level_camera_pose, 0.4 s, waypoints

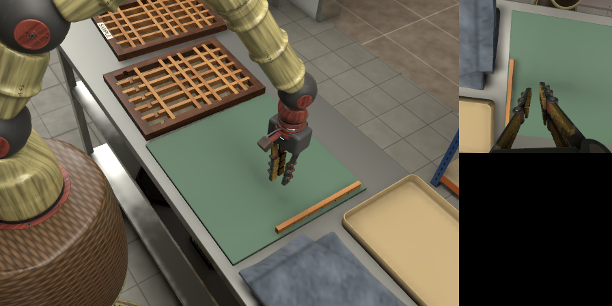R 159 940 782, -1 100 0, -69 -1 72, 18. Base. Camera 1056, 2 74 67, 100 -3 0
R540735445499600500431499572018 B500500500

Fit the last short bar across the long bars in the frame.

R553741431500600500446500584018
